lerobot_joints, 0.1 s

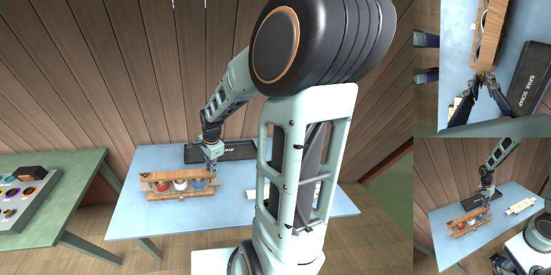R joints -3 17 10 123 -5 40 -101, 407 78 158, -1 0 -100, 89 46 -1, 18. Torso joints 374. Base. Camera 3 128 717, 74 -6 -67, -8 -100 0
{"j1.pos": -2.7, "j2.pos": 16.9, "j3.pos": 10.2, "j4.pos": 123.4, "j5.pos": -4.8, "j6.pos": 40.5, "j7.pos": -101.0, "grip.pos": 13, "t1.pos": 374.5, "forward.pos": 0.0, "left.pos": 0.0, "turn_left.pos": 0.0}

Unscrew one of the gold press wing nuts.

{"j1.pos": 1.9, "j2.pos": 17.3, "j3.pos": 15.0, "j4.pos": 123.3, "j5.pos": -6.6, "j6.pos": 40.5, "j7.pos": -122.2, "grip.pos": 1, "t1.pos": 374.5, "forward.pos": -0.1, "left.pos": 0.1, "turn_left.pos": 0.0}
